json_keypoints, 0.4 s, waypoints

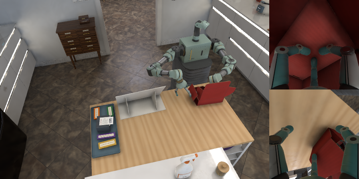R 481 -286 70, 13 34 -93, 12 93 36, 127, tips 0 -71 147, 63 37 146, -61 36 147. L 555 -70 -3, 2 0 -100, 35 94 1, 25, tips 0 22 127, 18 -9 127, -17 -10 127. Base. Camera 1558 -894 1370, -69 9 -72, 21 97 -8
{"right": {"points": [466.2, -327.2, 181.6, 472.3, -353.7, 43.7, 490.2, -218.1, 96.2], "thumb": [0.0, -70.8, 146.8], "index": [62.5, 36.7, 146.4], "middle": [-60.7, 35.8, 146.7]}, "left": {"points": [553.5, -70.7, 116.5, 563.2, -49.4, -3.3, 547.6, -91.5, -3.6], "thumb": [0.0, 22.2, 127.2], "index": [17.7, -9.1, 126.7], "middle": [-16.7, -9.7, 127.2]}, "base": [0.0, 0.0, 0.000]}

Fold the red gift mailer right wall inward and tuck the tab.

{"right": {"points": [434.3, -296.3, 175.1, 461.3, -324.9, 40.1, 487.6, -192.5, 96.7], "thumb": [0.0, -70.3, 146.3], "index": [61.9, 36.1, 146.7], "middle": [-59.3, 39.5, 146.6]}, "left": {"points": [554.5, -70.6, 101.3, 565.3, -42.7, -18.5, 545.0, -97.4, -18.8], "thumb": [0.0, 27.6, 132.8], "index": [23.2, -13.3, 132.3], "middle": [-23.2, -13.4, 132.8]}}
